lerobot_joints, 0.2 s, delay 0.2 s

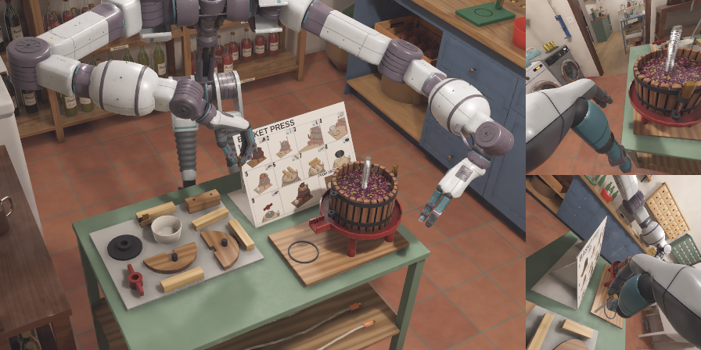R joints 113 50 -98 120 102 -41 -41, 585 -14 276, 23 13 -97, -17 98 9, 3, tips 22 47 153, 31 73 154, 6 67 154. L joints 88 51 -58 45 108 -82 -56, 803 531 183, -22 -16 -96, -66 75 3, 119, tips 21 14 152, 30 -130 154, 6 -130 154. Torso joints 497. Base. Camera 2112 -334 1449, -76 20 -62, 23 97 3
{"right_j1.pos": 112.7, "right_j2.pos": 49.7, "right_j3.pos": -97.5, "right_j4.pos": 119.6, "right_j5.pos": 102.4, "right_j6.pos": -41.5, "right_j7.pos": -41.1, "right_grip.pos": 2, "right_thumb_x.pos": 21.8, "right_thumb_y.pos": 46.9, "right_thumb_z.pos": 152.9, "right_index_x.pos": 30.6, "right_index_y.pos": 73.3, "right_index_z.pos": 154.5, "right_middle_x.pos": 5.9, "right_middle_y.pos": 67.0, "right_middle_z.pos": 154.4, "left_j1.pos": 87.6, "left_j2.pos": 50.7, "left_j3.pos": -58.4, "left_j4.pos": 45.3, "left_j5.pos": 108.3, "left_j6.pos": -82.2, "left_j7.pos": -55.7, "left_grip.pos": 100, "left_thumb_x.pos": 21.4, "left_thumb_y.pos": 13.6, "left_thumb_z.pos": 151.9, "left_index_x.pos": 29.9, "left_index_y.pos": -129.7, "left_index_z.pos": 153.6, "left_middle_x.pos": 5.8, "left_middle_y.pos": -130.2, "left_middle_z.pos": 154.5, "t1.pos": 496.9, "forward.pos": 0.0, "left.pos": 0.0, "turn_left.pos": 0.0}

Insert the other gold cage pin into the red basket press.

{"right_j1.pos": 114.8, "right_j2.pos": 35.5, "right_j3.pos": -94.3, "right_j4.pos": 106.9, "right_j5.pos": 105.4, "right_j6.pos": -43.9, "right_j7.pos": -39.5, "right_grip.pos": 0, "right_thumb_x.pos": 22.8, "right_thumb_y.pos": 62.1, "right_thumb_z.pos": 147.9, "right_index_x.pos": 29.7, "right_index_y.pos": 61.5, "right_index_z.pos": 150.5, "right_middle_x.pos": 5.8, "right_middle_y.pos": 62.7, "right_middle_z.pos": 152.0, "left_j1.pos": 87.5, "left_j2.pos": 50.7, "left_j3.pos": -58.4, "left_j4.pos": 45.3, "left_j5.pos": 108.3, "left_j6.pos": -82.2, "left_j7.pos": -55.7, "left_grip.pos": 100, "left_thumb_x.pos": 21.3, "left_thumb_y.pos": 13.5, "left_thumb_z.pos": 151.9, "left_index_x.pos": 29.9, "left_index_y.pos": -129.6, "left_index_z.pos": 153.6, "left_middle_x.pos": 5.8, "left_middle_y.pos": -130.1, "left_middle_z.pos": 154.5, "t1.pos": 496.8, "forward.pos": -0.1, "left.pos": -0.2, "turn_left.pos": 0.0}
